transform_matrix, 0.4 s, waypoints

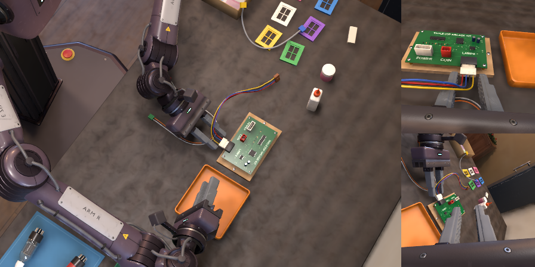R 616 -275 185, -6 95 -31, 46 30 83, 20. L 574 -113 26, 84 -18 -51, -21 -98 0, 29. Camera 738 -666 1561, -12 34 -93, 93 37 1
right matrix: -0.884 0.464 -0.057 0.616 0.096 0.300 0.949 -0.275 0.457 0.833 -0.310 0.185; gripper: 0.020
left matrix: 0.497 -0.207 0.843 0.574 -0.104 -0.978 -0.179 -0.113 0.862 0.001 -0.507 0.026; gripper: 0.029

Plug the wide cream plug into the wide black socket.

right matrix: -0.884 0.464 -0.057 0.616 0.097 0.301 0.949 -0.275 0.457 0.833 -0.311 0.185
left matrix: 0.497 -0.206 0.843 0.569 -0.098 -0.979 -0.181 -0.111 0.862 0.007 -0.507 0.025; gripper: 0.016
